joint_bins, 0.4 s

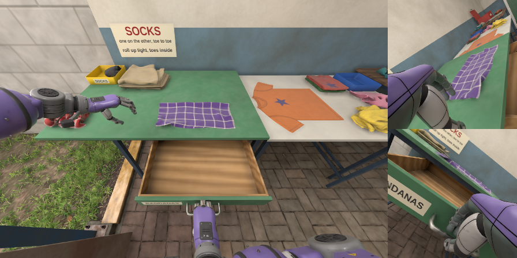R joints 44 29 -101 128 -45 -103 91, 252 -20 742, 31 0 -95, 95 -1 31, 13, tips 15 34 123, 21 62 124, 4 61 124, -12 63 122. L joints -59 114 64 83 -18 32 96, 580 284 913, 24 -29 -93, -59 72 -38, 52, tips 15 -14 125, 21 -80 125, 4 -80 126, -13 -81 121. Torso joints 407. Base. Head 0 48. Camera 173 0 1286, 67 0 -74, 0 -100 0

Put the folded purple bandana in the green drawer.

109 105 167 149 141 115 76 71 128 124 129 128 131 129 128 132 129 127 131 128 128 128 128 128 128 128 128 138 128 128 128 128 128 128 128 128 128 128 128 128 128 128 128 128 128 128
